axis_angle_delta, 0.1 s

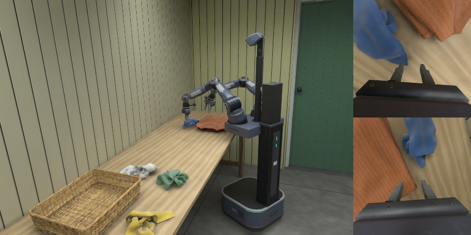R 605 15 932, 21 25 -95, 96 15 25, 49. L 567 306 894, -1 -1 -100, -93 37 0, 43. Base. Camera -1361 1711 1612, 80 -53 -28, -57 -82 -5

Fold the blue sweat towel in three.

left position: 1.1 0.7 -0.6; rotation: 0.03 -0.02 1.00 8.0
base: 0.0 0.0 0.0
